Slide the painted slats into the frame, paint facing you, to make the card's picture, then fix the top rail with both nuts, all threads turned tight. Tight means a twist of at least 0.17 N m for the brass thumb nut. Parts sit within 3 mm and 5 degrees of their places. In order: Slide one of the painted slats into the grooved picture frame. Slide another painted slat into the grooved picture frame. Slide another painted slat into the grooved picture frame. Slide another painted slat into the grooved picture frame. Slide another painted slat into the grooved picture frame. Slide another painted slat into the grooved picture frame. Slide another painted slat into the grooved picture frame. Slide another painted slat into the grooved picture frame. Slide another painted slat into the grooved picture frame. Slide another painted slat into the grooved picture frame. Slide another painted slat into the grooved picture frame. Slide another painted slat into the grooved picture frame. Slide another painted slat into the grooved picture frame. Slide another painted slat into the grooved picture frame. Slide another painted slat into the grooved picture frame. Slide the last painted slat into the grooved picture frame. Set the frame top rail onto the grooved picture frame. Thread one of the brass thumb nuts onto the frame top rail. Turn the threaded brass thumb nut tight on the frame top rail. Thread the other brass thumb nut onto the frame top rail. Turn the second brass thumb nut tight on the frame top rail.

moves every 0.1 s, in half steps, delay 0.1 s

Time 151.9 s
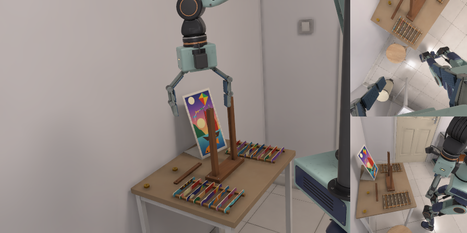C518 R509567471500600500598500519138e591475449

hold
R500494500
R500480500e500482500
R500464500e500464500
R500456500e500456500
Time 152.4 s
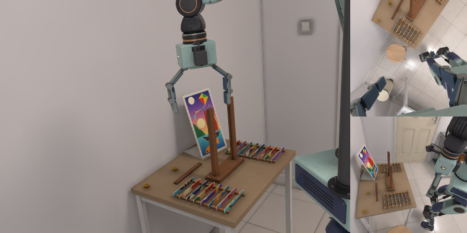C518 R509564471500600500598500519138e591474449

R500458500e500458500
R500466500e499458502
R500480500e499474502
hold
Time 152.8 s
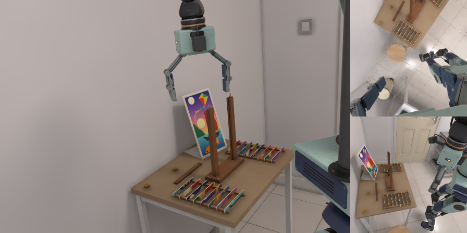C518 R509555471500600500598500519138e591464449

hold
hold
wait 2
B502498504
B506494512
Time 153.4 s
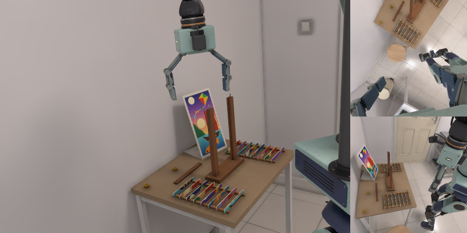C518 R509555471500600500598500519138e591463449

B513489523
B519484534
B524479544
B529475553
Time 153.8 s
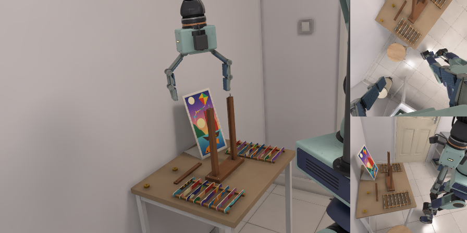C518 R510555470501600500597499525138e593463453

B534471561
B537469566
B539468569
B540467573
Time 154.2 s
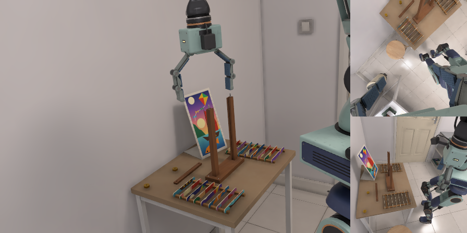C518 R513555468501600500591499542138e598463466

B540467573
B541467573
B539468569
B536470565
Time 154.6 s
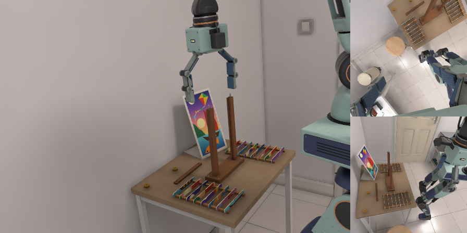C518 R517555467500600500580499560138e600463483

B532473558
B527477550
B522481541
B517485531
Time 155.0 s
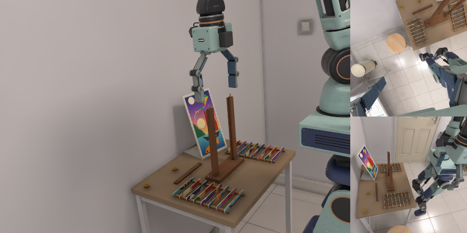C518 R521555466500600500566500575138e599463500

B511490521
B505495510
hold
hold
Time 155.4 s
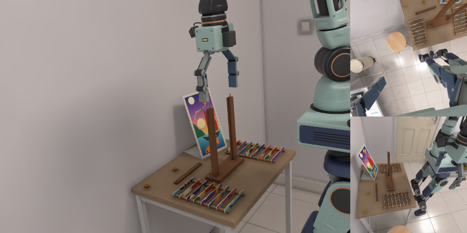C518 R522555466500600500562500578138e598463503

hold
hold
R499524527500492500460
R499550554500482500460
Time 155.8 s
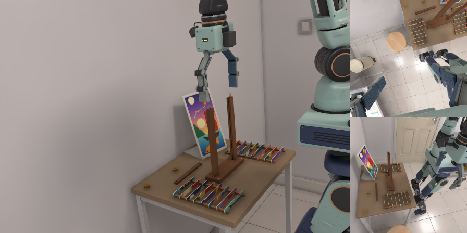C518 R522556466500600500562500579138e598463503

R498566572500476500460
R497572578500474500460
R501574580500472500460
R502574581500472500460
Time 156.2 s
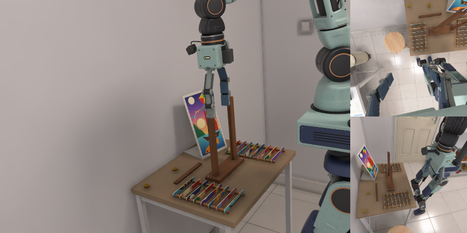C518 R522573484501600500544500590086e597464506

R507574581502472501460
R511574578502474501460
R517576579502474501460
R520574577502474501471
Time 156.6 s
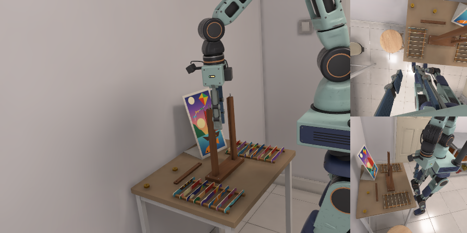C518 R524587499501600500527500596035e594465509

R527572573502472501500
R534570572500472500500
R542570570500474500500
R549568569502474501500
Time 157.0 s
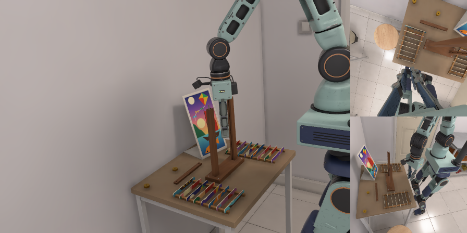C518 R530603516501600500507500600014e588467515

R556566566502472501500
R560562566502472501500
R564558568502474501500
R564554568500474500500
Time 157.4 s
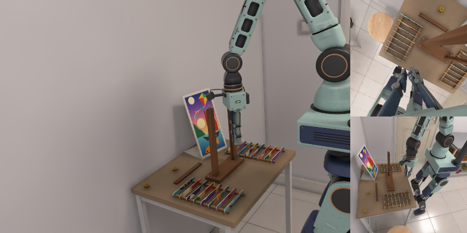C518 R543617530500600500486500599014e585470524

R564548572501472498500
R561544578503472499500
R557538585502474501500
R553532592502474501500
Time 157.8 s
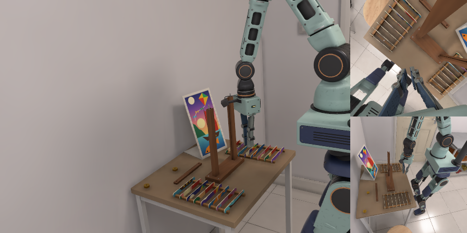C518 R556628546500600500466500594014e583474537

R546526597503474499500
R542522599501472498500
R537520601501472498500
R532522605503472499500
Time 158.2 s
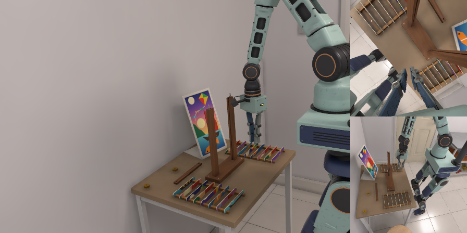C518 R566634567500600499447501585014e590480553

R527526603503474499500
R526532600503474499500
R525544597502474501500
R521554588502474501500
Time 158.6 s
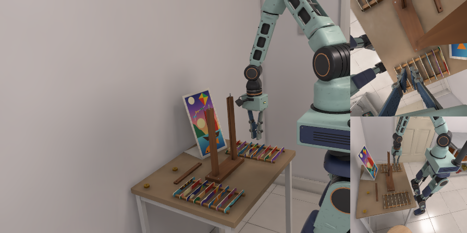C518 R572640589500600500431500573014e600488568

R515552565502478501500
R510544541503484499500
R505524521503492499500
hold
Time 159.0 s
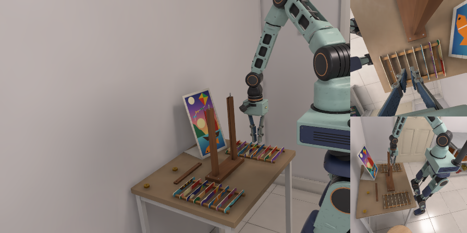C518 R575651601500600499421500562014e606500579

R500500500
hold
R498500499500500500500
Re491496495
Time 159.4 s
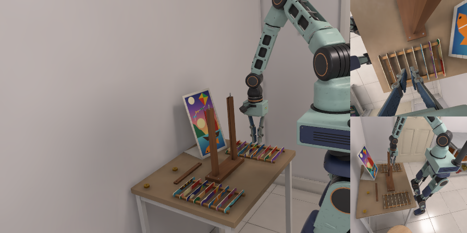C518 R575651601500600500421500562014e605501580

Re480494491
Re472492489
Re472494489
hold
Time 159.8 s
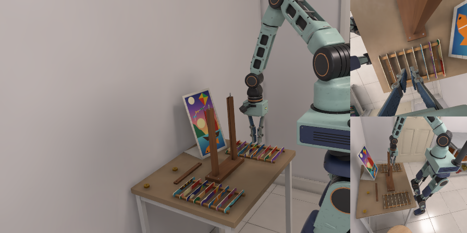C518 R575651601500600500421500562014e600500578

hold
hold
R499520497
R497540496
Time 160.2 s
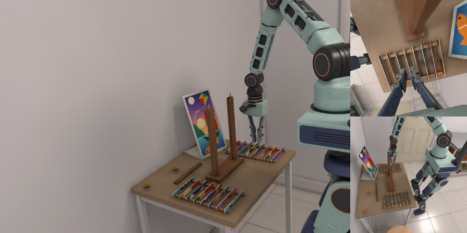C518 R575652601500600500421500562014e599501578

R496546498
R497542501
R500536500500500500500
R500528500
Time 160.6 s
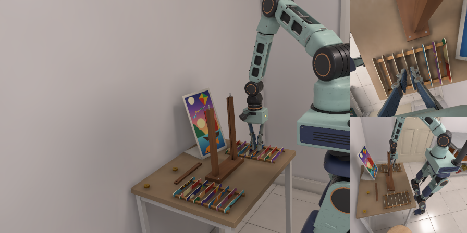C518 R575662601500600500421500562014e595508582

R500516500
hold
hold
R500498500500500500486
hold
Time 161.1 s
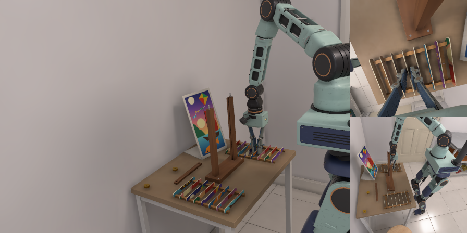C518 R575664601500600500421500562013e594510582

hold
hold
hold
hold
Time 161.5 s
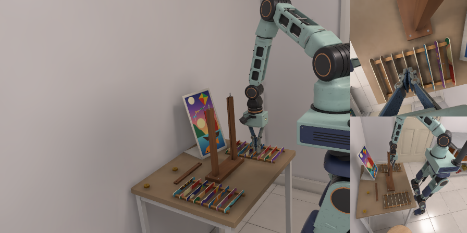C518 R575664601500600500421500562001e594510582

R500496500
R500474500
R500446500
R499420497
R497406494
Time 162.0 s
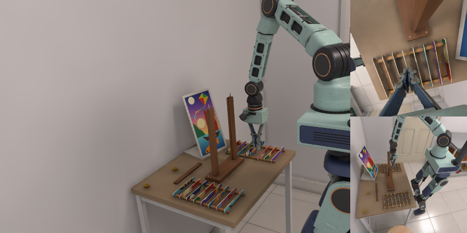C518 R575658601500600500421500562001e596505580

R490400485
R483400477
R479402471
R477406467
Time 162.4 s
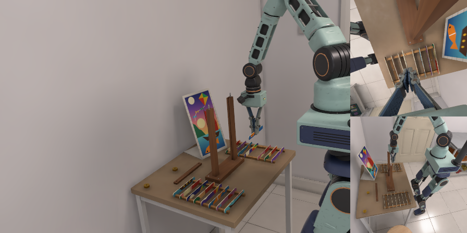C518 R572634597500600500421500562001e605485566

R471408464
R470408463
R468408463
R466410462
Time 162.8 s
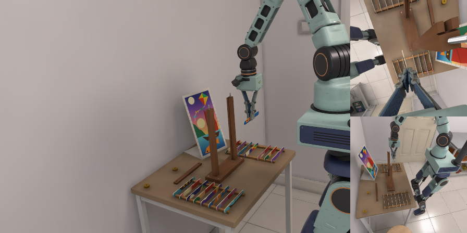C518 R567616591500600501421500562001e607476555

R462410461
R457412461497500501500
R451418460
R442424460
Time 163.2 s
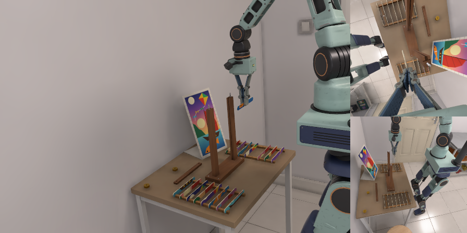C518 R558594581500600500421500562001e609467536

R429432462
R422446463
R419462466
R425478471
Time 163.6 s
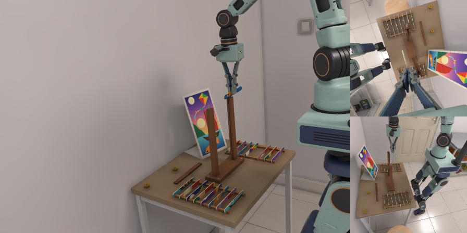C518 R545581574500600500421500562001e607466532

R445496480
R467510489
R487510495
hold
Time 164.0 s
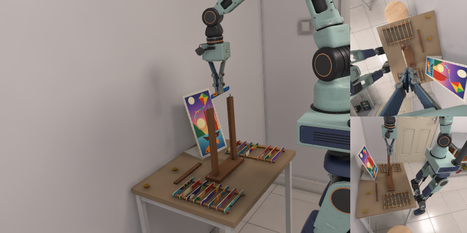C518 R532580570500600499421501562001e601468536

hold
hold
R500524500
R500548500
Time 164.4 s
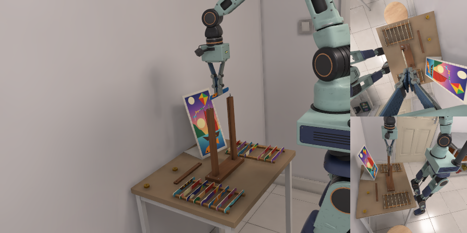C518 R532581570500600500421500562001e601468537

R498550499
R499542497
R501550498502500501500
R500570500503500504500
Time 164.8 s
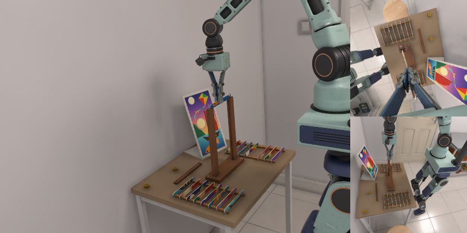C518 R532590569500600499421501562001e599470540

R500588500
R500598500503500504500
R500606500504500505500
R500608500
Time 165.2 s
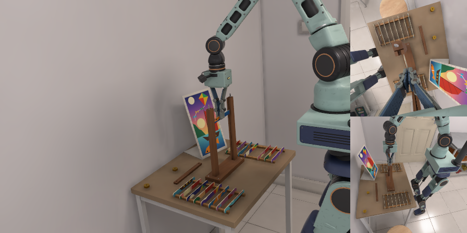C518 R532608569499600500421499562001e592476548

R498608499503500504500
R498606499
R499604502
R499604502
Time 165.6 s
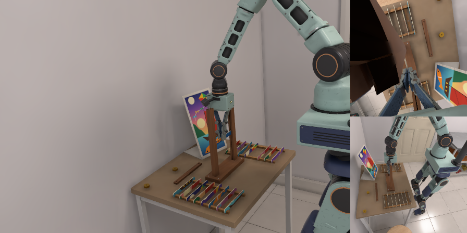C518 R532632569497600501421497562001e580487556

R499602502
R498596499
R498572499
R499548502500500500510
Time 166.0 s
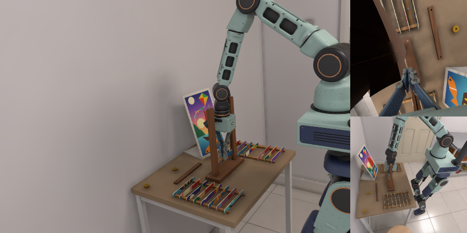C518 R532654569497600502421497562001e566502560

R499522502501500498508
hold
R501500498
hold
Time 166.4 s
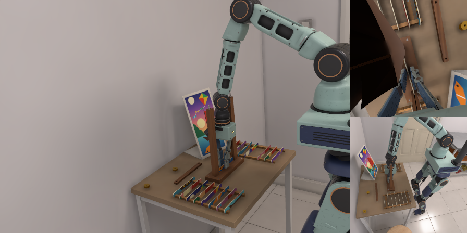C518 R532660569497600502421496562014e562507560

hold
hold
R503470499
R506438497
R521426491
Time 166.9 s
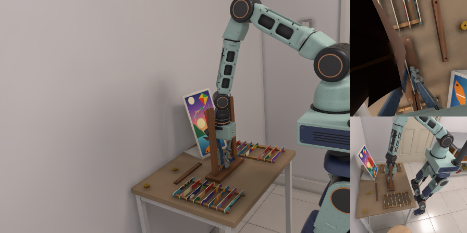C518 R532658569497600502421497562014e563505560

R540432480
R559438470
R572446459
R570458449498500499500
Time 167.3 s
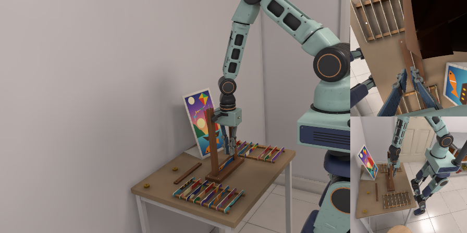C518 R540643565497600503421496562014e573491555

R556468441
R527480437
R501488435497500496500
R468498429
